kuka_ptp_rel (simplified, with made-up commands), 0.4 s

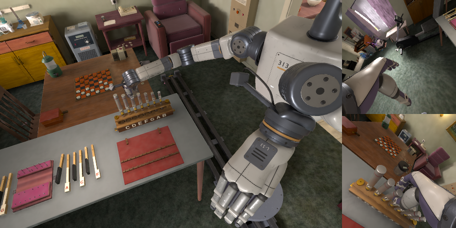R joints 4 61 3 79 23 -94 94, 397 -706 1035, 0 -1 -100, -28 -96 1, 18, tips 15 29 124, 23 62 125, 6 63 125, -10 40 64, -22 40 58. L joints 105 30 -72 97 72 -98 63, 572 88 1416, 0 0 -100, -100 0 0, 96, tips 15 12 123, 21 -106 124, 4 -106 125, -13 -107 122, -28 -104 102. Torso joints 896. Base. Camera 748 147 1816, -40 -55 -74, -74 67 -10

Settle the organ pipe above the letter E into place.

R: PTP_REL {A1 -0.04, A2 0.01, A3 0.04, A4 -0.04, A5 0.01, A6 0.05, A7 -0.03}
R: GRIP(16.3)
R: SET_thumb({thumb_x -0.5, thumb_y -1.8, thumb_z -0.2})
R: SET_index({index_x 0.4, index_y 1.3, index_z -0.6})
R: SET_middle({middle_x 0.0, middle_y 0.2, middle_z 0.2})
